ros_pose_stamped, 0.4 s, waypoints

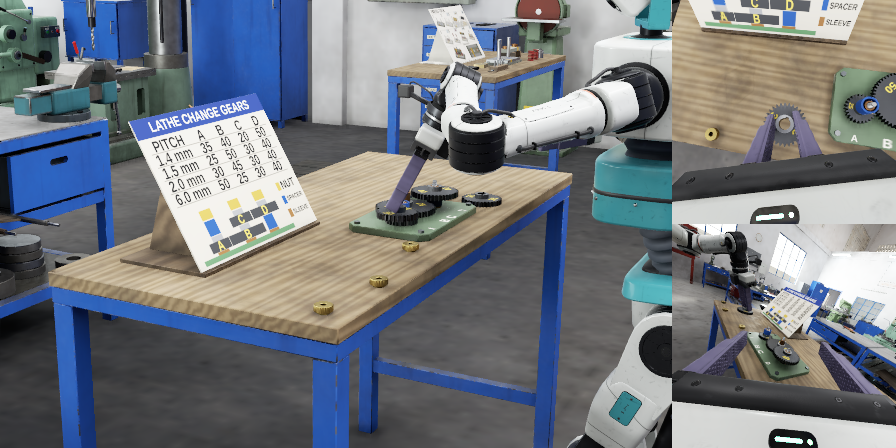R 366 -178 1036, 56 82 -7, 81 -54 22, 128. L 456 283 965, 42 14 -89, 31 -95 0, 31. Base. Camera -395 2007 1441, 48 -84 -26, -87 -50 0
right_pose: {position: {x: 0.3663, y: -0.1785, z: 1.0357}, orientation: {x: -0.606, y: -0.411, z: -0.635, w: 0.249}}
right_gripper: {position: 0.1280}
left_pose: {position: {x: 0.4560, y: 0.2826, z: 0.9646}, orientation: {x: -0.961, y: -0.153, z: -0.226, w: 0.038}}
left_gripper: {position: 0.0313}
base: {forward: 0.0000, left: 0.0000, turn_left: 0.000}

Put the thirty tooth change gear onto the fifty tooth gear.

right_pose: {position: {x: 0.3661, y: -0.1788, z: 1.0356}, orientation: {x: -0.605, y: -0.410, z: -0.635, w: 0.249}}
left_pose: {position: {x: 0.5176, y: 0.1328, z: 0.9864}, orientation: {x: -0.972, y: -0.022, z: -0.234, w: 0.004}}
left_gripper: {position: 0.0000}
